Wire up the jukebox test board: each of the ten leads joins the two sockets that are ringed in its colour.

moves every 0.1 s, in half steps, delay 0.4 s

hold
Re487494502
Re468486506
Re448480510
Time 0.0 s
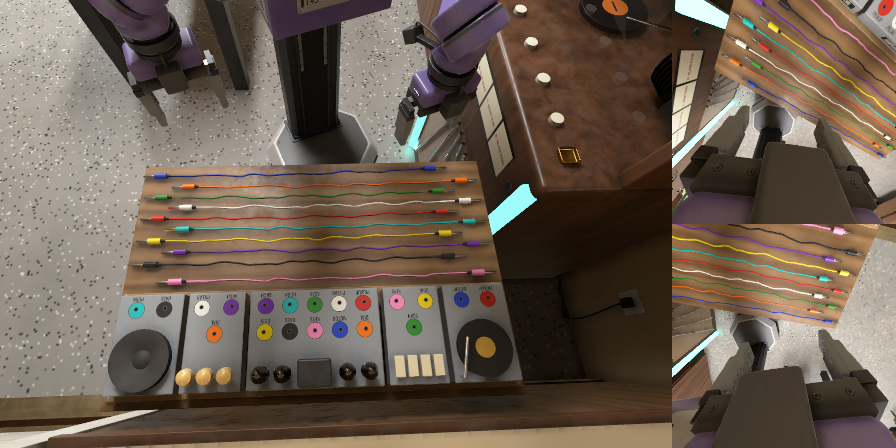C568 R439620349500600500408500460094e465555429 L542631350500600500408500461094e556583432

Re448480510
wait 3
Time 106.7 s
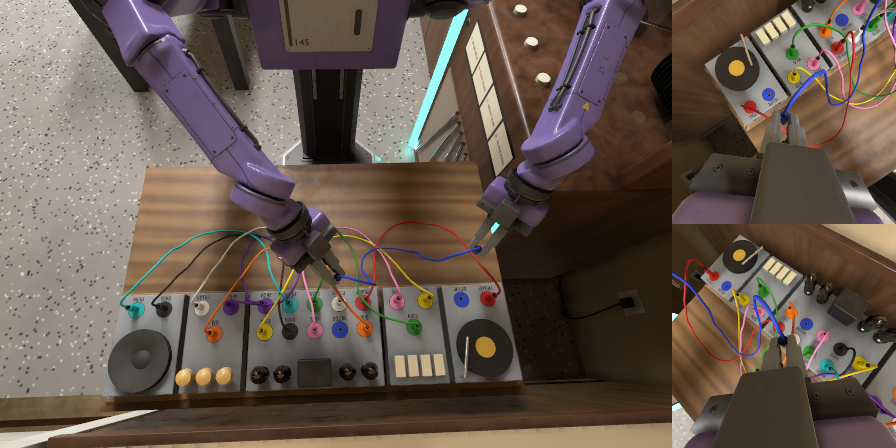C568 R503652279546578456431500428011e434584366 L569654295470582451421508561012e609585397

R499558497 L496550499
R498532499
hold
R500508500
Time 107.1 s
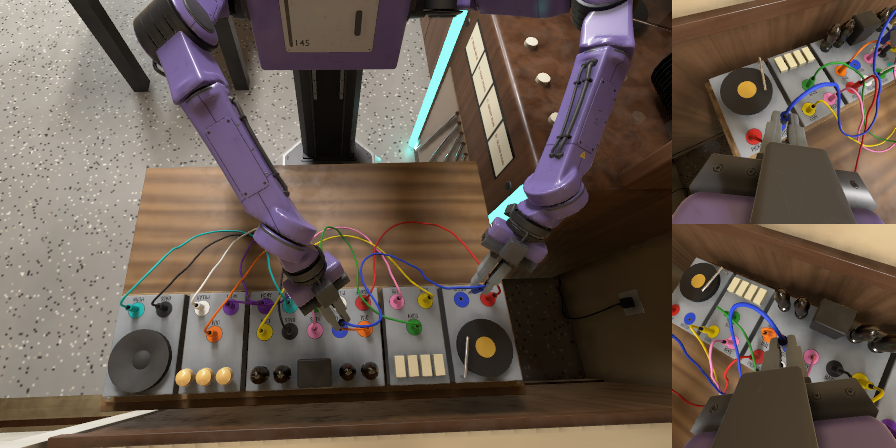C568 R504668266539577450421500439011e443595361 L571669283462571440416500553012e611597391

hold
hold
hold
hold
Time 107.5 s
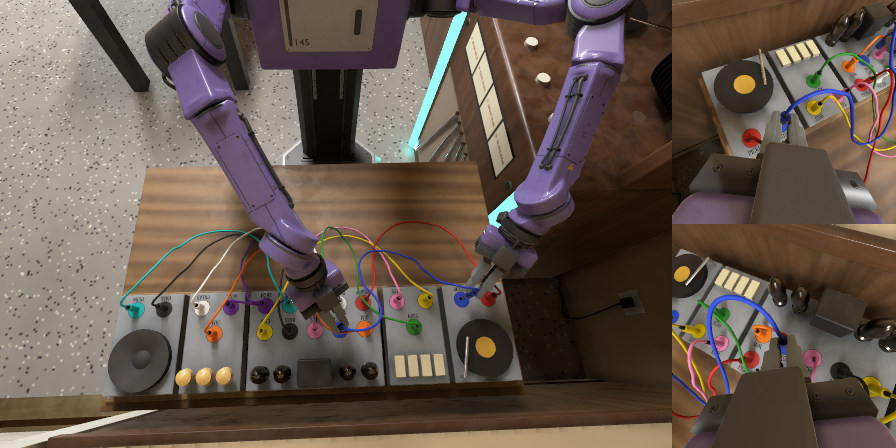C568 R504672266539577449421500439011e443598361 L570672283462571440415500553012e611598390

hold
hold
hold
hold
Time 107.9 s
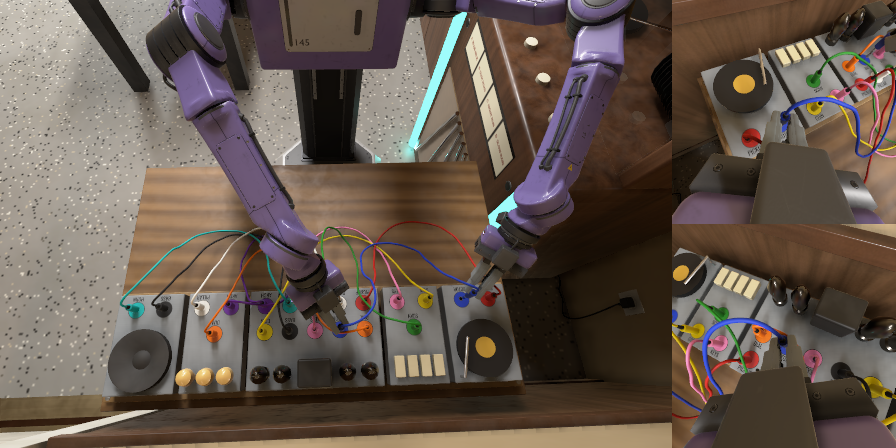C568 R504673266539577449421500439011e443598361 L570672283462571440416500553012e611598390

R501506503 L498508499
R501512503 L498516499
R501520503 L498524499
R500522500 L498524499
R500516500 L500518500
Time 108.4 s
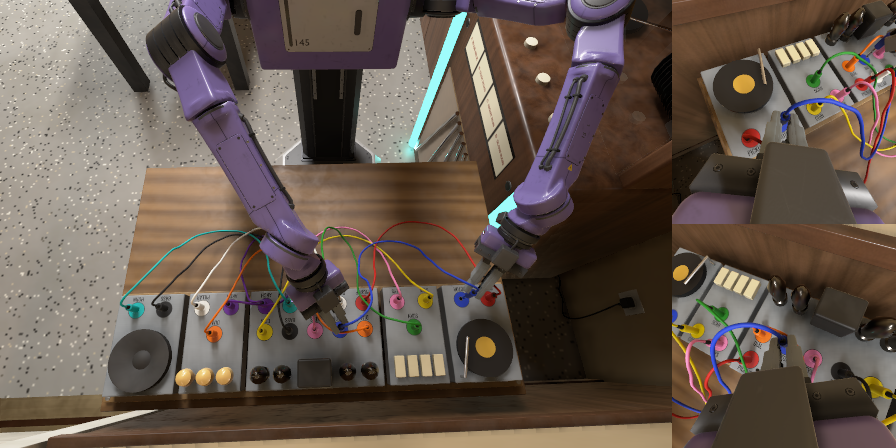C568 R504673266539577449421500439011e443598361 L570673283462571440416500554012e611599390

hold
hold
hold
R500520500 L500520500
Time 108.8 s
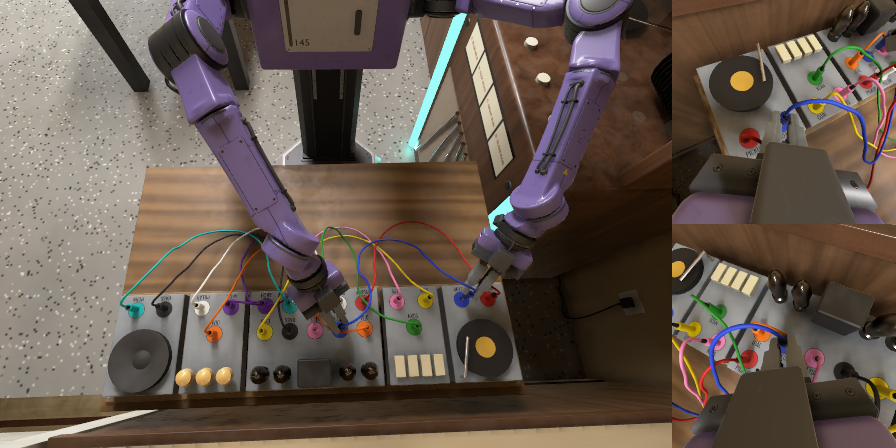C568 R505676267539577449421500439011e444599360 L570676283462571440416500554012e611600389

R500540500 L498538499
R500556500 L498554499
R500566500 L499560502
R500564500 L500558500
R500570500 L500562500
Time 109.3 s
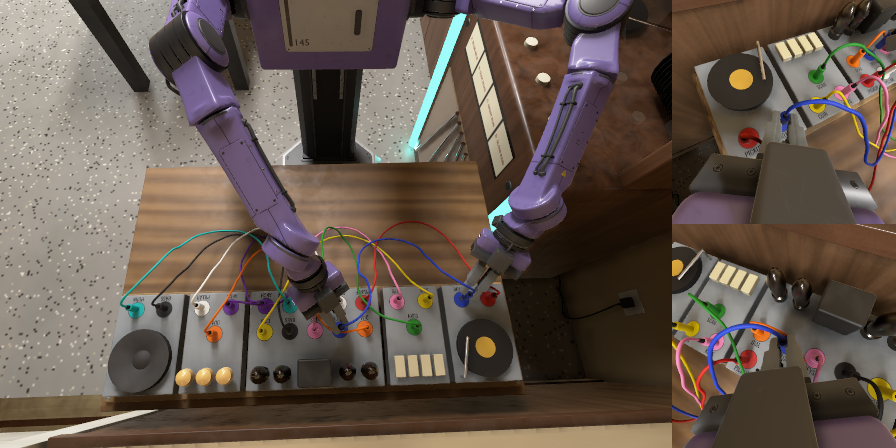C568 R505677267539577449421500439011e444600360 L570677283462571440416500554012e611602388

hold
R500544500 L500542500
R500526500 L500522500
R500508500e496496501 L500506500
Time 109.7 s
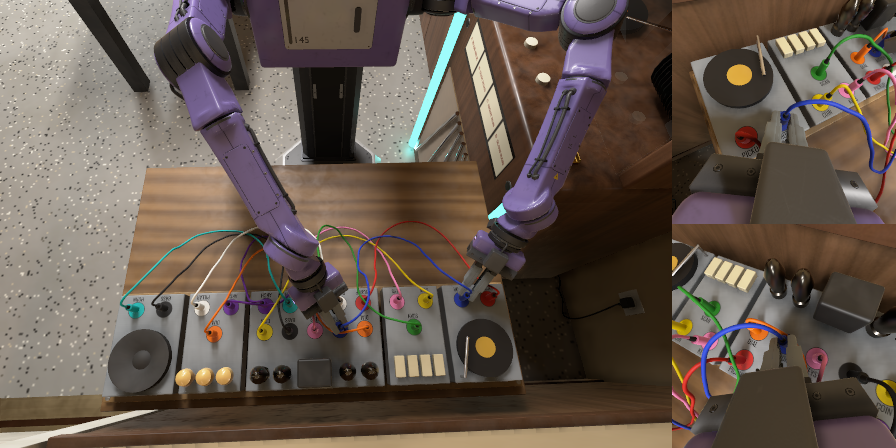C568 R505682267540574446420499439012e445604359 L570681283462568437415502553012e611606387

R500504500 L500502500
R500502500
hold
hold
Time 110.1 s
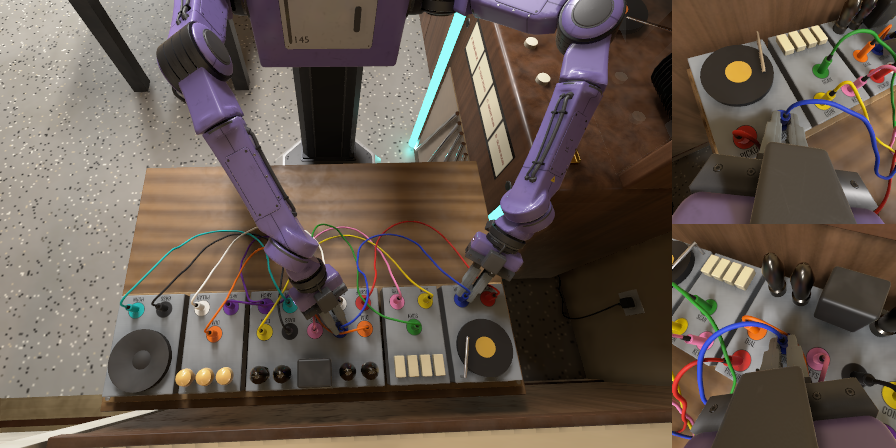C568 R505683267540574446420499439012e444604359 L570683283462568437415501553012e611605388

hold
R500502500500500500510 L500502500503500499510
hold
L500500500
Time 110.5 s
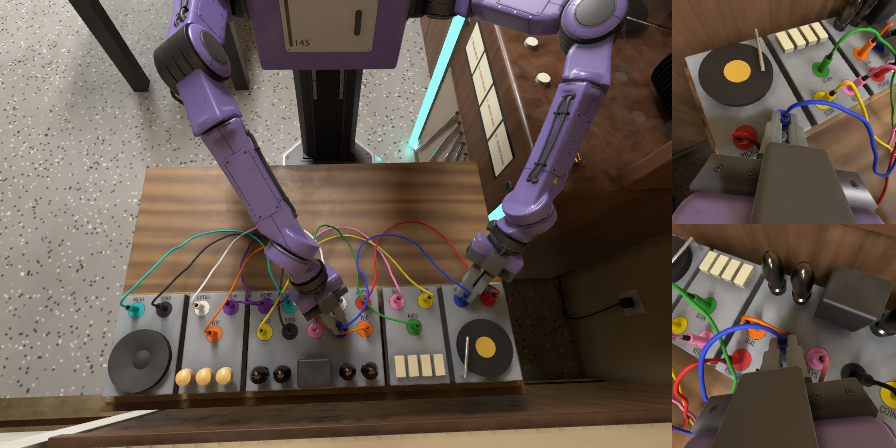C568 R505683267539576449421500439012e444604359 L570682283462570439416500554012e611604388

hold
R497494503 L501492504
R492478510 L503478511497500501500
R488458523 L508460526
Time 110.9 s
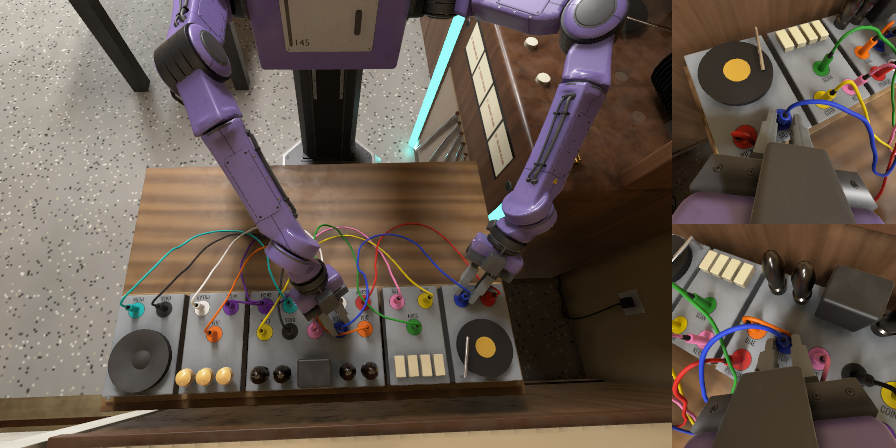C568 R505683267539576449421500439022e444603359 L570683283462571440416500554022e610604387

R484438541 L511440542
R482422559 L511424561e528450568
R480412573 L509412575e529446583
R482408585 L506408589
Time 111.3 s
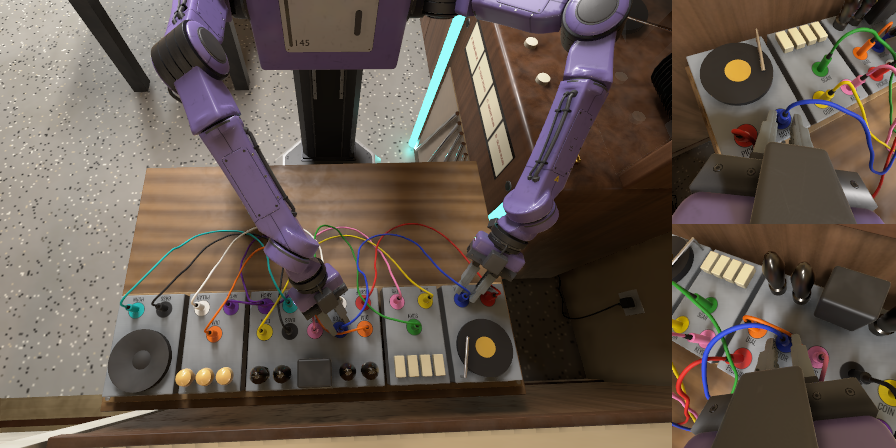C568 R504679269539576449421500439022e443600360 L571679285462570439415500553022e612602389

R486408594 L504408596
R486410599500498500538 L500410601502500501538
R488412601 L498414602e525474616
R489426589 L486428594503504503500e552556610
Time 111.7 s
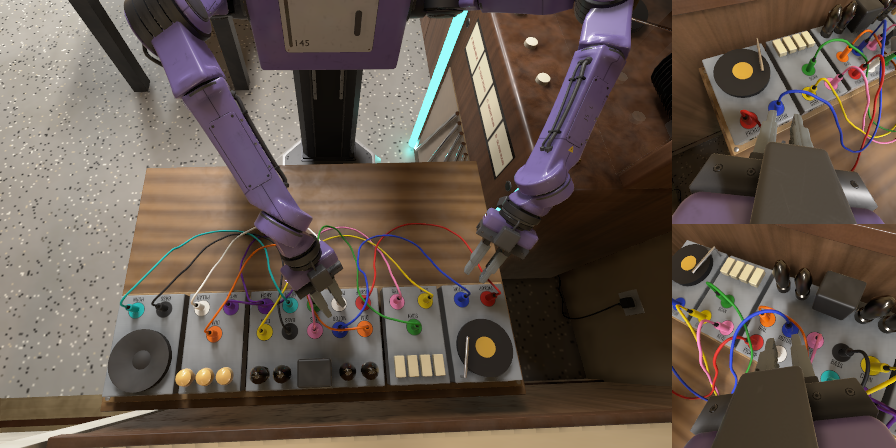C568 R501665280539576448421499439022e439583367 L573665297462570439415501553022e616593401

R494444570 L491444573502502501500e568636588
R498462550 L498460550500500500500e558654559
R500472538 L508468532e537636540
R498476531 L508474528e518606527
